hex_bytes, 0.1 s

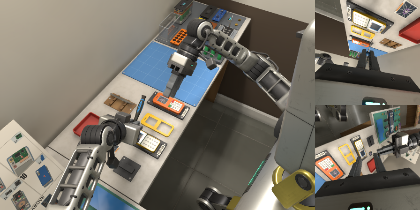R 56 562 482, -39 72 -57, -43 -69 -59, 35. L -56 620 404, 32 69 65, -92 5 39, 10. Base. Camera 759, 2 79 61, 100 -3 0

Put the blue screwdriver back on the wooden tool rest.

88F7377928EA7EC819AF27E083784E79983C744FED800800800
